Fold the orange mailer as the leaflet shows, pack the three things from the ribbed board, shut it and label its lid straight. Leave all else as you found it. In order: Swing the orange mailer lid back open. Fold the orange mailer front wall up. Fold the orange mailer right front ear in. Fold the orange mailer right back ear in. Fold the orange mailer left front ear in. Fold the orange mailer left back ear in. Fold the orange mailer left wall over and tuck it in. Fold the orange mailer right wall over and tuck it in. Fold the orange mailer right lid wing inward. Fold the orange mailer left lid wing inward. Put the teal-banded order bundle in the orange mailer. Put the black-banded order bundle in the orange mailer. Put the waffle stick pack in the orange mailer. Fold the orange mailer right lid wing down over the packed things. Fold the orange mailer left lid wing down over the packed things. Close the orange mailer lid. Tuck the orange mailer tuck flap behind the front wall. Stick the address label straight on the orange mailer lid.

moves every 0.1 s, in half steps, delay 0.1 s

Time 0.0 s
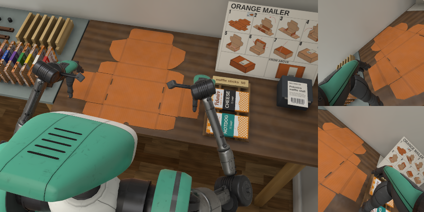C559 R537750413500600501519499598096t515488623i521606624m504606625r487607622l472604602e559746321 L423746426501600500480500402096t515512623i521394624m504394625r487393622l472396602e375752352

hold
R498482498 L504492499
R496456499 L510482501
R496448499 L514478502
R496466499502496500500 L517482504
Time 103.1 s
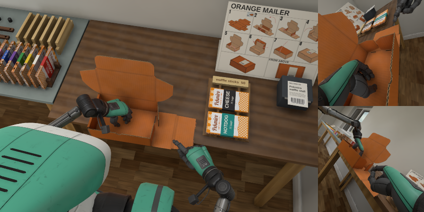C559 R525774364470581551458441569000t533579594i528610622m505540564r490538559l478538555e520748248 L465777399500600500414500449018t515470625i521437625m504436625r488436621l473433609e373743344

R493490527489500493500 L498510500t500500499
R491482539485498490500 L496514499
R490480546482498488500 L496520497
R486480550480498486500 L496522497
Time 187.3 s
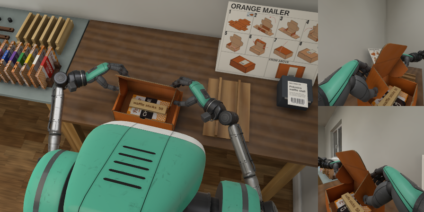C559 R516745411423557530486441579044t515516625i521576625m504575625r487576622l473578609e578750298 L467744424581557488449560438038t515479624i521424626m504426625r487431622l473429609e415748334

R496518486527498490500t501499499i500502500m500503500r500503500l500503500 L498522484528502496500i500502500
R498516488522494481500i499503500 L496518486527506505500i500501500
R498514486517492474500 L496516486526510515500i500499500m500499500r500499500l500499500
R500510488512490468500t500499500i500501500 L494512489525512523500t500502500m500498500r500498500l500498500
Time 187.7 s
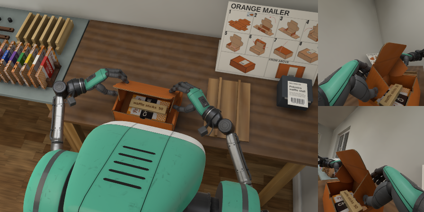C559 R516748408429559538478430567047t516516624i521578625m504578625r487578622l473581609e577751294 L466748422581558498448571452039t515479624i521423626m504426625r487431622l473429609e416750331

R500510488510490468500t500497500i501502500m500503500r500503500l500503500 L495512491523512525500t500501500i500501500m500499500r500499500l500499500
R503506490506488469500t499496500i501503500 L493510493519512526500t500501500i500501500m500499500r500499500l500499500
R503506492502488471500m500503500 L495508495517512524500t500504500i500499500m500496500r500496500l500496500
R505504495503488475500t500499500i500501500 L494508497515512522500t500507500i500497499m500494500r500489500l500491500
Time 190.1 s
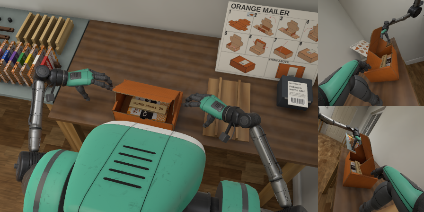C559 R536756397460589523434455560093t515493624i521601626m504601625r487601622l472600604e596738294 L443756421546589500413545481093t515507624i521399625m504398625r487398621l473402606e402739339

R502488498500518528500t500508502i500498501m500498500 L500498500500498500500t500490500i500512500m500512500r500512500l500511503
R499488496500522532500t500502500i500499500 L500496500t500489500i500512500m500512500r500513500l500505502
R498488498502520532500t500503500i500499500m500499500 L500494500500496500500t500490500i500510500m500511500r500506500l499503500
R498488498502518530500t500508501i500495501m500498500 L500492502502496500500t500497500i500505500m500505500r500505500l499500499
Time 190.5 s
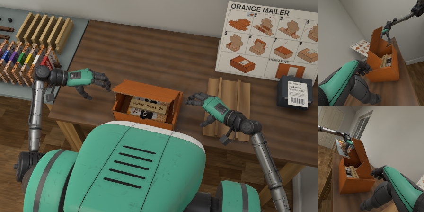C559 R535753397446579529453443567087t515497625i521599626m504599625r487599622l472599605e594742287 L443755422546589500413545479068t515495625i521413625m504412625r487411621l473413610e402739338

R498490498502516528500t500498500i500500499m500499500 L500490502500496502500t500497500i500503500m500503500r500504500
R496490499502516528500i500500499 L502488502500494502500t500498500l499498499
R496490499504516528500t500494499i500502499 L503488504500492500500t500501500
R494492499503514526500 L501486504500492500500t500496500i500503500m500502500
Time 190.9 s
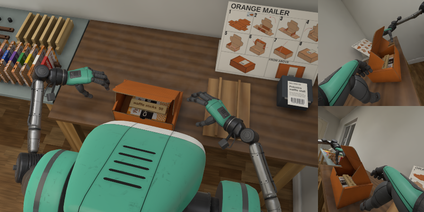C559 R534751397435566538474434571087t515496625i521598625m504598625r487599622l472599605e588746281 L443753422545589503414545476062t515493625i521415625m504415625r487415621l473417611e401739337

R494492501503514524500 L501484504500492500500t500499500i499500500m500501500l499495498
R494492501503512522500 L501482504500492502500t500497500i500502500m500502500l499496498
R492494499503510520500 L503482504500490502500t500500499i500499500m500499500l499497499
R490496499503510520500 L503480504500490502500m500499500l499497499
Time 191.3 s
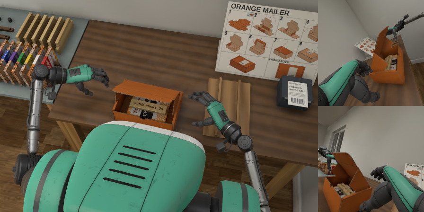C559 R533749397429554545491430571088t515495625i521598625m504598625r487599622l472599605e581750277 L444750423544589505415544470058t515490625i521417625m504416625r487415621l473416611e401739336

R490496501502510518500 L501480504500488500500t500501500m500499500
R492496501502510516500 L501478506500488500500
R492496501504508516500 L503478506500488502500
R490498501504508514500 L503476506500488502500
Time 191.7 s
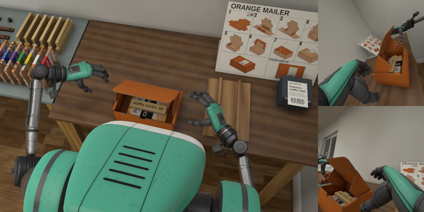C559 R531748398426544551505428569088t515495625i521598625m504598625r487599622l472599605e573753274 L444746425543590509418543463060t515491625i521416625m504415625r487415621l473417611e400739335

R490500501502506512500 L503474506498488502500
R490500501502502512500 L508466511497486504500
R488502504504500512500 L514456516497484508500
R488502504504494512500 L521444521496480515500
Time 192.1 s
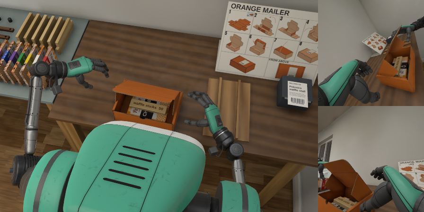C559 R529747398424536554513427567088t515495625i521598625m504598625r487599622l472599605e566756274 L445739427539592511420539454060t515491625i521416625m504415625r487415621l473417611e399738337

R486502504501490510500 L529432524494476519500
R487500506501488510500 L535426524492472519500
R487502506501486508500 L539428521492472517500
R487500506501488506500 L540440515494476515500
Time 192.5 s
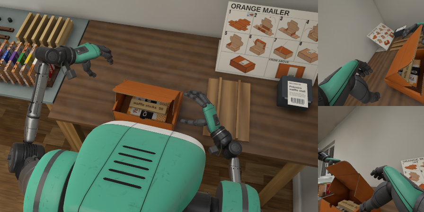C559 R525748399417530547513427568088t515495625i521598625m504598625r487599622l472599605e563757278 L452725431523596512426526438060t515491625i521416625m504415625r487415621l473417611e398731346

R483500506501492504500 L543452506497478510500
R480498505 L548464494501482506500
R478500505 L556474481502484502500
R474500505 L569480469504486499500
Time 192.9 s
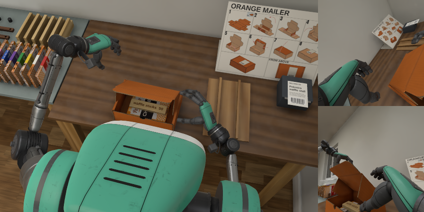C559 R521748400415528544511427568088t515495625i521598625m504598625r487599622l472599605e561757280 L461717430516598514434521428060t515491625i521416625m504415625r487415621l473417611e401727352

R473500508e499500508 L579482459504488499500
R475498507e505500509 L587484452504490499500
R476498505e505500507 L590488450504490499500
R482500502 L589492452504490499500
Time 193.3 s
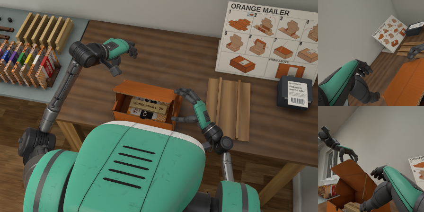C559 R516748402415528544511427568088t515495625i521598625m504598625r487599622l472599605e561757282 L478714421515597518440523423060t515491625i521416625m504415625r487415621l473417611e408730354

R488500502t500502500i500497500m500497500r500498500l500499500 L583494455502490500500
R494500501t500507500i500491500m500492500r500492500l500495502 L581504455500490500500
Rt500511500i500488500m500488500r500489500l500493503 L579512457498488502500
Rt500510500i500495500m500495500r500490500l500492503 L568516463496490503500
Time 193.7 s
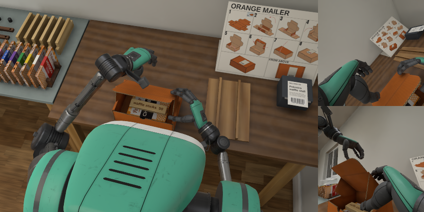C559 R514748402415528544511427568073t515502625i521590625m504590625r487592622l472594607e561757282 L495715412512597519447523419060t515491625i521416625m504415625r487415621l473417611e418731358

R502500498t500503500i500496500m500495500r500495500l500494502 L551516471496494503500
Rt500503500r500498500 L526510484498496500500
Ri500497500m500498500r500499500 L509504493
R498500500t500511500i500494500m500497500r500495500l500496500
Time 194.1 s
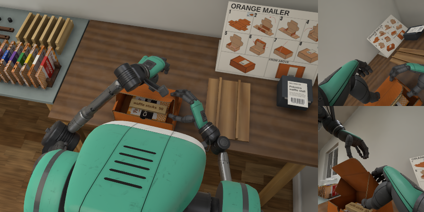C559 R515748402415528544511427568065t515507625i521587625m504587625r487587622l472588609e561757282 L502717408511598518450521416060t515491625i521416625m504415625r487415621l473417611e423732359

Rt501518499i500489500m500495500
Rt501519498i500489499m500494499r500497500l500497500
Rt501520498i500487499m501492499l500498500
Rt500520498i499486499m501491499r500497500l500497500
hold
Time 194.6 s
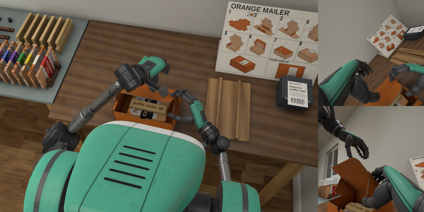C559 R514748402415528545512427568060t516510625i521585625m504585625r487585622l472583609e560758282 L502718408511598518450521416060t515491625i521416625m504415625r487415621l473417611e423732359

Rm500492499
hold
L500502498
L498518484498498502500
L496536468496494503500
L493548463494492503500
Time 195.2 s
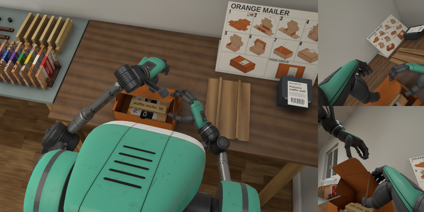C559 R514748402415528545512427567060t516510625i521585625m504585625r487585622l472581609e560758282 L502720406510598518450520416060t515491625i521416625m504415625r487415621l473417611e422734357

L492552467494490503500
L491558479494488503500
Rt504522497i500489499m500493499 L495562491496488503500
Rt508523498i500491499m500494499 L497560506496484503500
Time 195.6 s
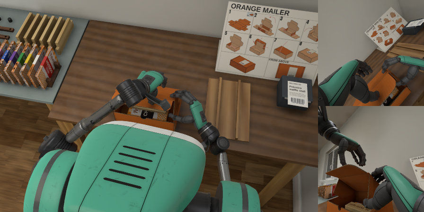C559 R514748402415528545512427567061t510508624i521583625m504584625r487585622l472581609e560758282 L500730400507599515457516411058t515489624i521416625m504415625r487415621l473417611e419738351

R502496500 L498554518496482503500t500503500
L501546526498480502500
Rt509523498 L502536530500482500500t500498500i500503500m500503500r500503500l499495498
L501524522504486497500t500495500i500505500m500505500r500505500l499501498
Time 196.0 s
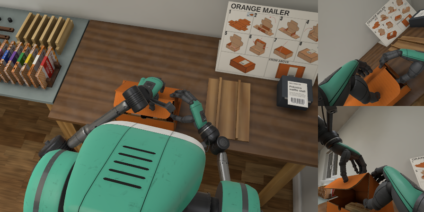C559 R514748402415528545512427567060t512508624i521583625m504584625r487585622l472581609e560758282 L500740404504599513468514406062t515493624i521416625m504415625r487415621l473417611e421740350

L500514514510490497500t500499500i500505500m500505500r500505500l499504499
L499508506516494498500t500499500i500501500m501500500r500505500l499505499
L499506504520496495500t500494500i500501500m500499500r500504500l500503499e476502487
Rt505521498i499489500m500493499 L499506506522498495500t500491500i500502500m500500499
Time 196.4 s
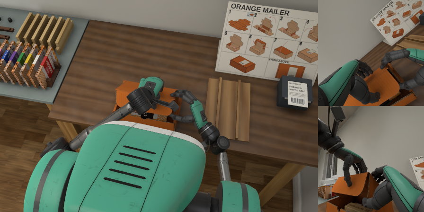C559 R515748402415527545512427567060t515510624i521584625m504585625r487585622l472581609e560758282 L500742406505598520475521405057t515492624i521421625m504419625r487422621l472420610e419741348

L499508508524500495500m500501500
L501510508526500495500
L501508508526500495500
Rt502520498i500487499 L501506506518500496500t500496500
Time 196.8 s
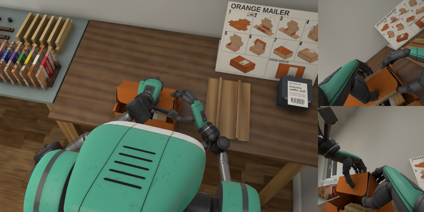C559 R515748402415527545512427567059t517510624i520585626m503585625r487585622l472581609e560758282 L500743408509593535476536410051t515487624i521422626m504420625r487423621l473422609e414742344

hold
hold
Rt501520498
hold
hold
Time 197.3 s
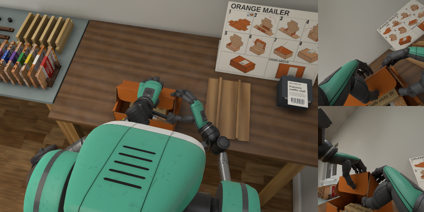C559 R515748402415527545512427567059t516510624i520585625m503585625r487585622l472581609e560758282 L500743408510591540477541412050t515486624i521423626m504420625r487423621l473422609e414742343

hold
Rt500519498
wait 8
Rt499519498i501487499
hold
hold
hold
Rt499517498i500489499m501494499 L500502502502498500500
Rt500507500i500495500m500497500r500499500 L502504500504496499500
Rt500499500i500501500m500501500r500501500
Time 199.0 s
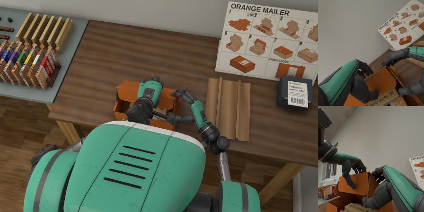C559 R515748402415527545513427568060t515510624i521585625m503585625r487585622l472581609e560758282 L500743408510591541478542412049t515486624i521423626m504420625r487423621l473422609e414743343

Ri500501500l500501500 Lt501493500i500504500m500504500r500503500l500503500
Rt500499500i500502500m500502500r500502500l500503500 Lt501493500r500505500l500504500
Rt500498500i500502500m500502500r500502500l500504500 Lm500504500l500504500
Rt501495500i500504500m500504500r500505500l500505500 Lt501493499i500503499m500504499r500503500l500503500
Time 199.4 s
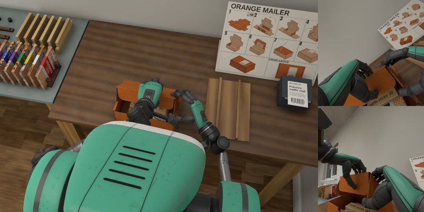C559 R514748402415528545512427568065t515508624i521588625m503588625r487588622l472584609e561758282 L500743408510590541479543412043t515483624i521426626m504424625r487428621l473425609e414743343

Rt500490500i500510500m501510500r501509500l500510498 Lt501493499i500504499r500503500l500504500
Rt500491500i501510500m501510500r501509500 Lm500503500r500503500
Ri501505500m501506500r501504500l501506498 Lr500501500
Ri500499500m500499500l500504498 Lt501494500i500503500r500501500
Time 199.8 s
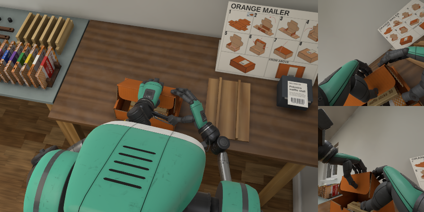C559 R514748402415528544511427568086t515498624i521599625m504599626r488597622l472594607e561757282 L501743408510590542479543412038t515481624i521428625m504427625r487429622l473429609e414743343

Ri500497500l500503499 Li500504500l500501500
Lt501493500m500502500l500502500
R504498497 Lr500502499
R526490486
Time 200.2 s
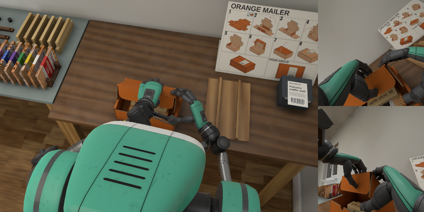C559 R515748402415528544511427568084t515497624i521596625m504596626r488597622l472597606e561757282 L501743408510590542479543412037t515480625i521428625m504428625r487429622l473431609e414743343

R548484478t500503500i500497500m500498500r500499500l500498501 Lt500494499
R538488483500498498500t500505500i500495500m500496500r500496500l500496502 Lr500501500
R516496496501496494500t500505500m500495500 L500502500502500500500t500492498i500505499m500503499l500502500
R501502506500492488500t500504500m500499499r500496500 L500502498
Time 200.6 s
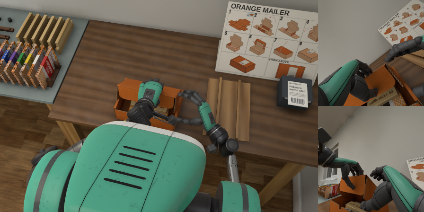C559 R521746399415530543509427568075t515502624i521592625m504593626r488593622l472594608e566756279 L501743409510590542479543412036t515480624i521429625m504428625r487429621l473431609e414743342

R499504510502490482500t500510501i500495501m500498500 L498502498502500500500
R499502510503488477500t499500500i500499500 L500504498502500500500m500503500
R499504510505486473500t500498500 L499504496504500499500t500493499
R497504510504484469500 L499506494504500497500
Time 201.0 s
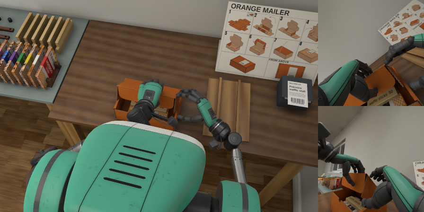C559 R521747400417542537492426566070t515505625i521590626m504591626r488591622l472593608e573754285 L500744408510589544479545413035t515479624i521429625m504429625r487429621l473433609e413743342

R498504512504486467500i500501500 L499506494506500497500
R496504513502488467500t500499500e549472538 L499504496506500499500
R495504511504488467500 L499504494506500499500
R497502506504490467500 L499506494506500499500
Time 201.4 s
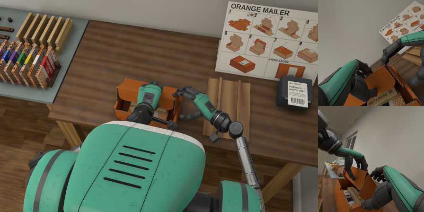C559 R521749403426560531468429563072t515503625i521591625m504591626r488591622l472593608e582749293 L500745407511587547479549415035t514479624i521429625m504429625r487429621l473433609e412744340

R495502505504492471500t500502500i500498500m500497500r500498500l500498501 L499508494506500499500t500495499i500504499m500502499
R492500503505492473500t500504500i500495500m500495500r500496500l500496501 L499508494506500497500t500498500i500501500m500501500
R490500501507494473500m500495500l500496501 L499508492508500497500t500499500i500500501m500500501r500501500
R488500500507494475500t500504500i500501500m500495500r500496500l500494501 L497510492512500498500t500499500i500500501m500500501r500499500
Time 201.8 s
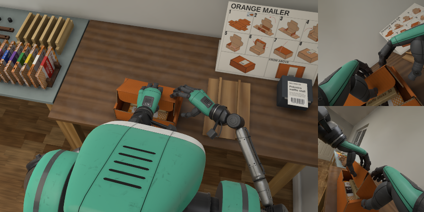C559 R520750404439573529451436559066t515506625i521587625m504586626r488588622l472589609e587745298 L500747406513585552480553418037t514481624i521429626m504428626r487430621l473433609e410744337

R486500500507494477500t500503500m500496500r500496500 L497512492514500498500i500501500m500501500r500499500
R488502502505496479500t500503500r500496500l500497500 L497518492514500496500i500501499m500501499r500500499
R492504499502498482500t500503500r500497500 L497522490516500496500t500499500i500500499m500500499r500499500l500499500
R493514491498498488500t500504500i500497500m500498500 L498528486520500495500t500498500
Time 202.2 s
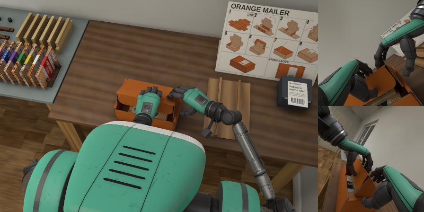C559 R518750404450581530440442555061t515510625i521590625m504582626r488583622l472584609e589742301 L499750405514579560482562423039t514482624i521428625m504427626r487429621l473433609e407745332

R496524486497498492500t500501500i500498500m500499500 L498530484522500495500m500500499
R496520488t500501500i500495500 L499522490
Ri500495500 L499510496506500499500t501497499
Ri500495500
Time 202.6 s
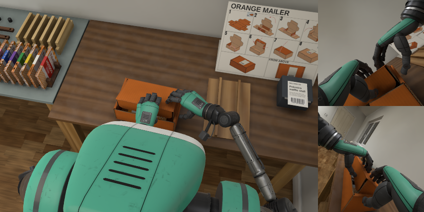C559 R517754402452583529438445555057t515512625i521586625m504582626r488583622l472584609e590742300 L499754403516572567483569430041t514482624i521427625m504427625r487428621l473432609e405746328

Rt500506499i500497500m500498499r500496500l500496500 Lt501496499i500502499m500501500
Rt500507499m500497499 L500498498i500501500r500501500l500495500
R501502506500502500500t500499500i500496500m500501500r500501500l500501500 L496490482t501492500i500503500r500504500l500498500
R499502510498504498500i500495500 L491480465t501491500e483494492
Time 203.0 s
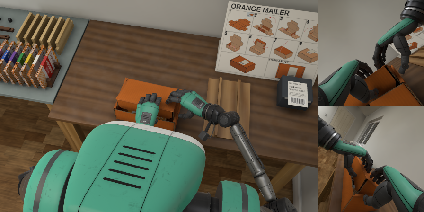C559 R517754402452583529438445556051t515516624i521585625m504581625r488580622l472582609e589742301 L499753401516572568483570430040t514482624i521427625m504427625r487429622l473429609e404746327

R498502502497504496500i500495500 L484468456i500504499m500502499
R497502490497502496500i500496500 L479462460t501493499r500497500l500495500
R496504488497500496500i500496500 L475470479496502501500t500504500i500497500m500499500r500495500
R497502490497498496500 L474484499492506501500
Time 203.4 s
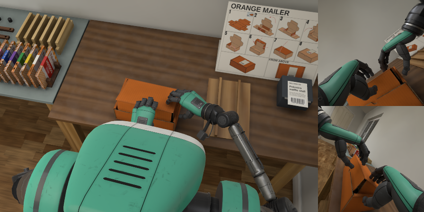C559 R517754401454584528438447558055t515512624i521583625m504582625r488583622l472584609e590742301 L495747394517572567483569430030t515474624i521430625m504428624r487428622l473426609e399744325

R499504492497498496500i500496500 L470494514488510504500
R499504494 L464496521485514506500
R497504494498500498500 L458496522479518507500
R497502496498500498500 L455494524477520507500
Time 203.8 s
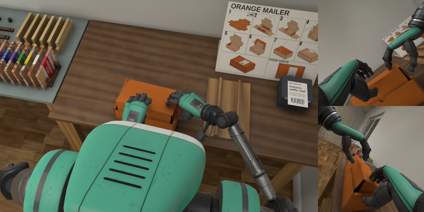C559 R516755400456586527437449558055t515512624i521582625m504582625r488583622l472584609e590742300 L488746397520580557473560425037t515479624i521427625m504427625r487426622l473425609e389734328

R499504496 L453494524475522509500
R499504496497500496500 L455494526473524512500
R499506496 L457496524474524514500
R499504496497498496500 L459496524475522511500
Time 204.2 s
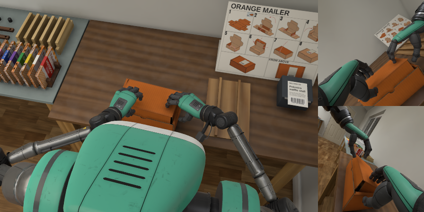C559 R516756399457587526436451559055t515512624i521582625m504582625r488583622l472584609e590742300 L478746402520590538456543421037t515479624i521427625m504427625r487426622l473425609e378716332

R499508494497498496500 L462496521479518511500
R499506494497500496500 L470496518483516510500
R497508494497500496500 L479500511487512508500
R497510494495498495500 L487500508491508505500
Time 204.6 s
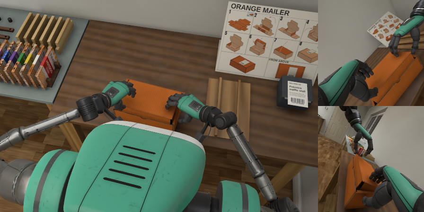C559 R516757398459588524435454560055t515512624i521582625m504582625r488583622l472584609e591742300 L472745405517595524444530423037t515479624i521427625m504427625r487426622l473425609e375706334

R497522492491498489500 L492500503
R497532490488498483500m500499500
R499526492490498487500
Ri500502500
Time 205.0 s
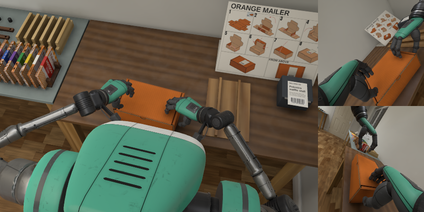C559 R516762397466592518430463561054t515512624i521579625m503584625r488583622l472584609e590741303 L471745405516596522443527423037t515479624i521427625m504427625r487426622l473425609e374705334

R500506498498500498500m501497500
Rm501496500
Ri500501500m501495500
R500504498m501495500
R500492498m501494500
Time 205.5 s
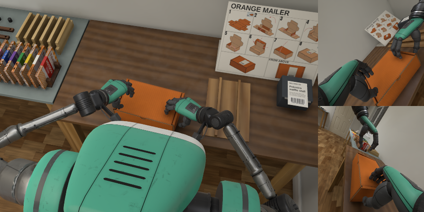C559 R516762397467593518430463562056t515512624i521581625m504584625r488583622l472584609e590741303 L471745405516596522443527423037t515479624i521427625m504427625r487426622l473425609e374705334

R502478500t500503500i500497500m501496500r500497500l500498500
R520458501500502502500t500508500i500492500m500493500r500492500l500492500
R541448503505506505500t500512500i500488500m499490500r500488500l500488500
R565452502507510509500t500502500i500499500m499499500r500494500l500494500 L500498500
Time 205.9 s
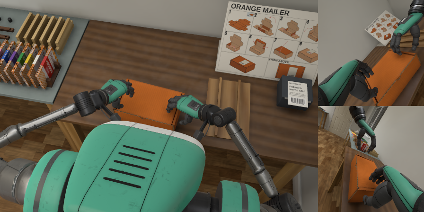C559 R520755397466592519432462563040t515519625i521574625m504575625r488575622l472576609e593739302 L471745405516596522443527423037t515479624i521427625m504427625r487426622l473425609e374705334

R581460502508514511500t500509498i500496499m500497499r500495499l500495500
R587476501509516511500t500502500i500497500m500496500
R587490501512518513500t500503500m500496500
R589498503512518513500m500496501
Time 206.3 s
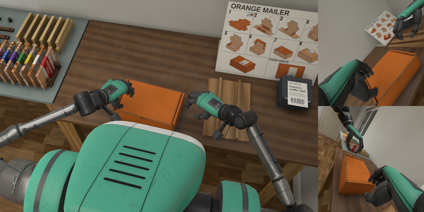C559 R537749397461587529443452567031t515524624i521570625m504571625r488570621l472572609e600735291 L471745405516596522443527423037t515479624i521427625m504427625r487426622l473425609e374705334

R593500502514520514500t500506499i500497499m500499500
R597502501516522514500t500501500i500499500m500499500
R599502501516522514500m500499500
R597502501516522512500
